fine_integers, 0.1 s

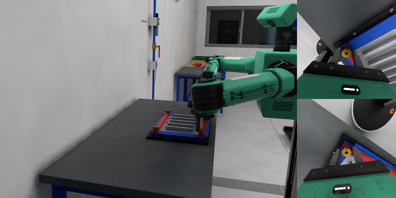R 394 -170 911, 0 0 -100, -67 74 0, 40. L 397 155 910, 1 0 -100, 73 -68 1, 39. Base. Camera 333 1441 1356, 24 -94 -23, -97 -25 1
39425,-16979,91069,-11259,29264,40,3985,39705,15538,91039,28763,12535,127,3904,0,0,0

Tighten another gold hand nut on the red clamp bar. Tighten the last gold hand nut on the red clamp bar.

39421,-16961,90998,-17788,25840,70,3984,39612,15565,90967,24980,19027,126,3904,-15,2,1
